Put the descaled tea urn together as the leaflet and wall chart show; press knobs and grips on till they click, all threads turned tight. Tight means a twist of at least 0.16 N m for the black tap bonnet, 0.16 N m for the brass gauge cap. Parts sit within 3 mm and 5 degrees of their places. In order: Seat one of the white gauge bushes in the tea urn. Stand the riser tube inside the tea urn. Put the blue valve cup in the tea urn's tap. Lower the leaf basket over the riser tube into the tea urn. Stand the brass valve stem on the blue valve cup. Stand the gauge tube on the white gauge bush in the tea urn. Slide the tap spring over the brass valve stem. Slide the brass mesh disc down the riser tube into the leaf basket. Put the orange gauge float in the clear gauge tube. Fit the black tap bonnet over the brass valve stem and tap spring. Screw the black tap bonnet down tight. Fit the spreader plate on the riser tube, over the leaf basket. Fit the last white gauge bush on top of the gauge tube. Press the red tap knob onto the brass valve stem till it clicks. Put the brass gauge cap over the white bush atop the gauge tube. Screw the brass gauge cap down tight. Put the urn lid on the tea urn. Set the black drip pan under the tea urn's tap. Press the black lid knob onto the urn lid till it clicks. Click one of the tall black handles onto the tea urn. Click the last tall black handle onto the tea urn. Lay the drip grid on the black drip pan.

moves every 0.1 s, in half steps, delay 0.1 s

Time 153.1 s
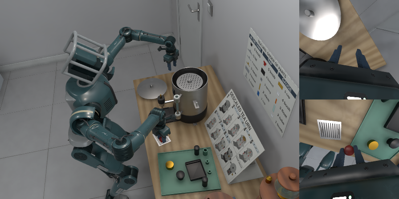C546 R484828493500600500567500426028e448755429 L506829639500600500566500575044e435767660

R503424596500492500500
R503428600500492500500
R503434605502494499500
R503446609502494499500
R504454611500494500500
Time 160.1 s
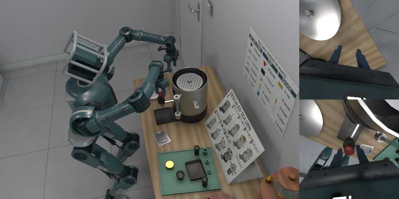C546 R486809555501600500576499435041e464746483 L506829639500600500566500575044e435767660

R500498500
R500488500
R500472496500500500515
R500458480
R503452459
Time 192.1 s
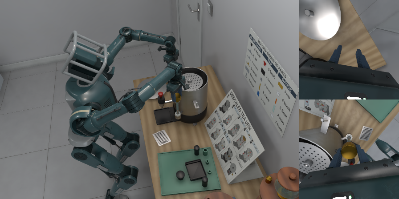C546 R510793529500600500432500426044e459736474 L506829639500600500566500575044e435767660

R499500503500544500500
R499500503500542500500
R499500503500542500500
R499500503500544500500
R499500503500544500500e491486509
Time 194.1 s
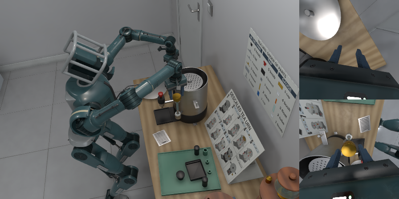C546 R509788529500600500406500466056e456731475 L506829639500600500566500575044e435766660

R428470461514494507500
R400500448525488510500
R388522440530486512500
R385528439527486511500
R390528446523488511500
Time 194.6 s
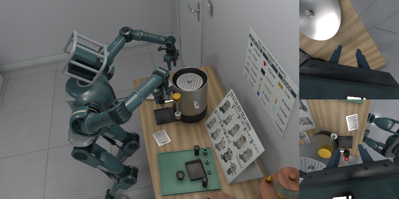C546 R487786517493598517409500459056e447728452 L506829639500600500566500575044e435766660

R401526449519488511500
R427520462516490510500
R453514476511494508500
R475508490
hold
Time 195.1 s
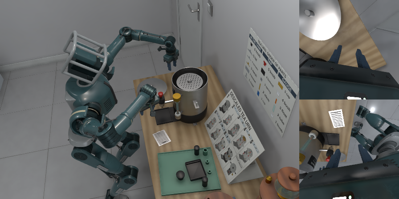C546 R467792507484594530413500451056e435736428 L506829639500600500566500575044e435766660

hold
hold
B500501501
B500506505
R500500500 B499513512
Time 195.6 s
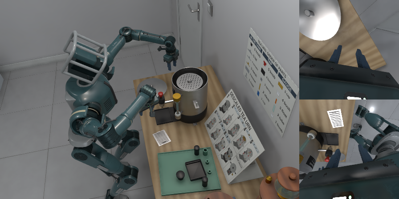C546 R467792508483594530413500451056e436736429 L506828640500600500566500575044e434766662

B499521519
B498527524
B498531527
B498533529
B498534530
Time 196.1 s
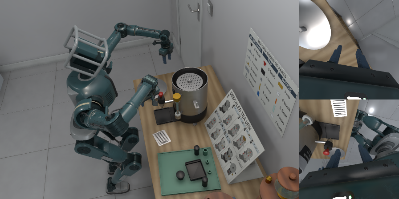C546 R468792530481594528417500444056e444736448 L495829665500600500559500581044e422766679

B498533530
R500500500 B498530527
B499525523
B499519517
B499512510
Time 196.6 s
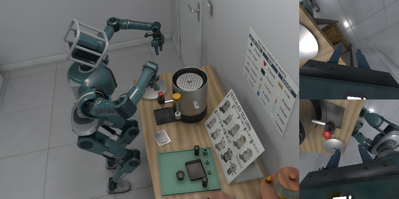C546 R468792553478594526423500436056e451736469 L482829690500600500551500586044e408766697

hold
hold
hold
hold
hold
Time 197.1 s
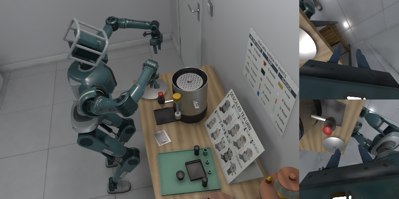C546 R468792554478594526423500436056e451737470 L481829691500600500551500586044e407766698

R499508512500500500484
R499522527
R501540553
R500556575
R501570590499500498500
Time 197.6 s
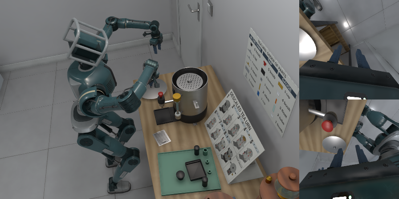C546 R468797562478594526423499436040e455736475 L481829691500600500551500586044e407766698

R500576599
R500578604499502498500
R500578604
R499578602
R500578604
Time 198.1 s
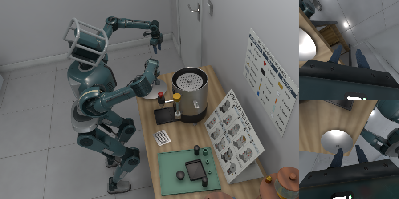C546 R468820590479595524423499436040e469741507 L481829691500600500551500586044e407766699

R498580605499500498500
R500580604
R501572597501502497500
R501564586501502497500
R501548564
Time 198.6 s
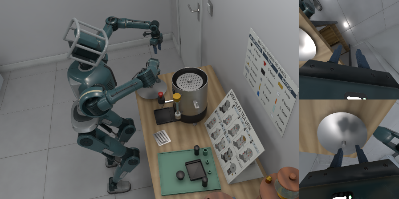C546 R467839616480595524423499437040e472755535 L481829691500600500551500586044e407766699

R502530541
R502514519
hold
hold
hold
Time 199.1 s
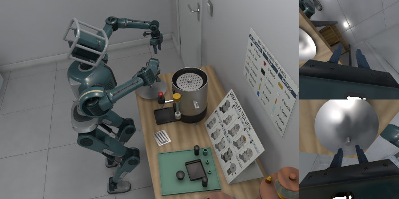C546 R467843621480595524423500437040e471758541 L481829691500600500551500586044e407766699

hold
R500510500
R500522500
R500530500
R500530500
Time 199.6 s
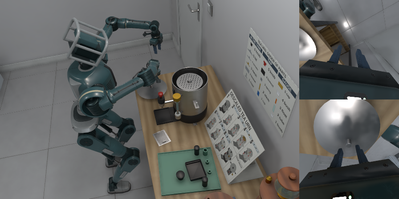C546 R467846621480595524423500437040e471760541 L481829691500600500551500586044e407766699

R500528500
R500524500
R500516500
hold
hold
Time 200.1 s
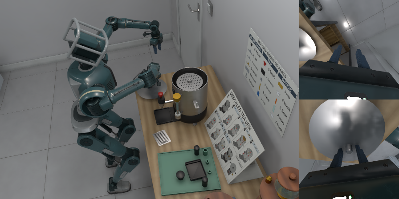C546 R467852621480595524423500437040e471764542 L481829691500600500551500586044e407766699

R500498500500500500468
hold
hold
hold
hold
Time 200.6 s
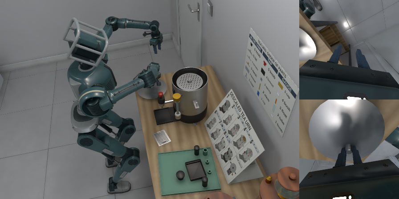C546 R467852621480595524423500437019e471764542 L481829691500600500551500586044e407766699

hold
hold
hold
R500486500
R500468500
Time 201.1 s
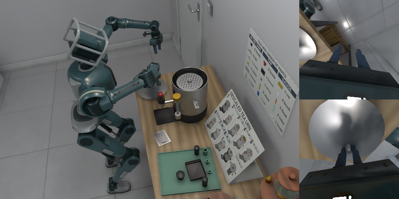C546 R467851621480595524423500437019e471763542 L481829691500600500551500586044e407766699

R500440500
R500416500
R503390496
R506376490500502500500
R516370482500508500500
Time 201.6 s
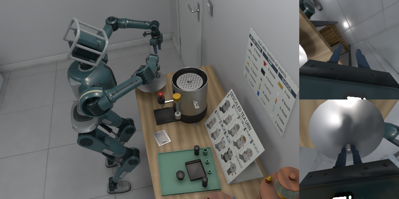C546 R468828620481595524422500437019e469750537 L481829691500600500551500586044e407766699

R522372472500516500500
R533378462500524500500
R540384454500530500500
R546388447500534500500
R549390444500534500500
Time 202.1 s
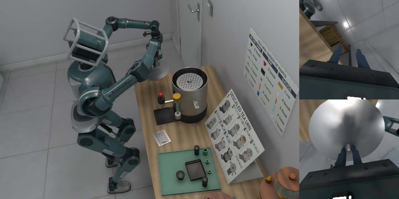C546 R477796610487595528410500456019e464734523 L481829691500600500551500586044e407766699

R552392440500534500500
R554398437500536500500
R563414426500538500500
R571436416500538500500
R580468407500538500500
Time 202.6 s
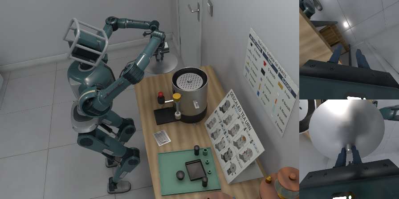C546 R493772592496595531401500488019e459726509 L481829691500600500551500586044e407766699

R583494404500538500500
R580514407500534500500e499508450
R571520416500528500500e498510459
R551518439500520500500
R532512461500514500500
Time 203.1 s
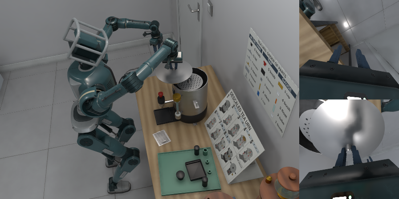C546 R511775569504595531401499516019e458728497 L481829691500600500551500586044e407767699

R515504484
R505500496
hold
hold
R508500498
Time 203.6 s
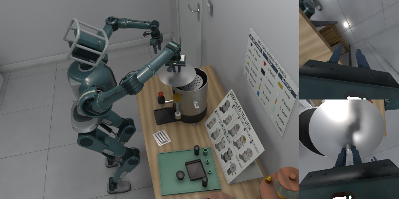C546 R513775567505595531402500519019e459728496 L481829691500600500551500586044e407767699

R521502497
R539504493
R555506490
R562508486
R558508488497502499500
